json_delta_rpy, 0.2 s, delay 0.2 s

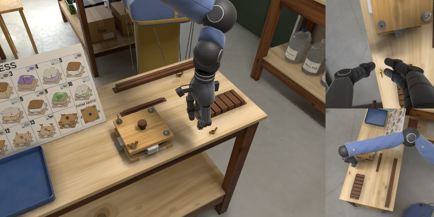R 983 -62 961, 0 -1 -100, -100 -4 0, 22, tips 0 -23 177, 15 21 178, -15 22 178. Base. Camera 1571 -300 1626, -70 14 -70, 20 98 0

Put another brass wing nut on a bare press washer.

{"arm": {"position": {"x": -3.8, "y": 27.2, "z": -17.8}, "rotation": {"roll": -0.3, "pitch": 0.1, "yaw": -8.9}}}
